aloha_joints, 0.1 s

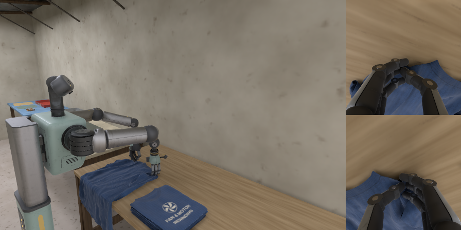R joints 87 14 -107 67 -72 5 -104, 610 -103 18, 0 1 -100, -39 -92 0, 0, tips 0 -5 142, 23 1 143, 0 11 146, -23 3 144. L joints 88 18 -108 61 -72 7 -120, 642 163 24, 1 -1 -100, 27 -96 1, 0, tips 0 2 141, 23 2 143, 0 -10 147, -23 2 142. Torso joints 721. Base. Camera -305 -1176 804, 69 68 -24, 70 -71 1
[1.531, 0.320, -1.879, 1.064, -1.254, 0.118, -2.094, 0.00, 0.000, 0.002, 0.141, 0.023, 0.002, 0.143, 0.000, -0.010, 0.147, -0.023, 0.002, 0.142, 1.522, 0.252, -1.868, 1.163, -1.263, 0.080, -1.812, 0.00, 0.000, -0.005, 0.142, 0.023, 0.001, 0.143, 0.000, 0.011, 0.146, -0.023, 0.003, 0.144, 0.721, 0.000, 0.000, 0.000]

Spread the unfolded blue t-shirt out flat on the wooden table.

[1.540, 0.320, -1.875, 1.067, -1.262, 0.122, -2.092, 0.26, 0.000, 0.030, 0.145, 0.023, -0.024, 0.147, 0.000, -0.027, 0.147, -0.023, -0.024, 0.146, 1.517, 0.252, -1.870, 1.159, -1.257, 0.079, -1.814, 0.00, 0.000, 0.008, 0.135, 0.023, -0.001, 0.143, 0.000, -0.001, 0.142, -0.023, -0.001, 0.142, 0.720, 0.000, 0.000, 0.000]
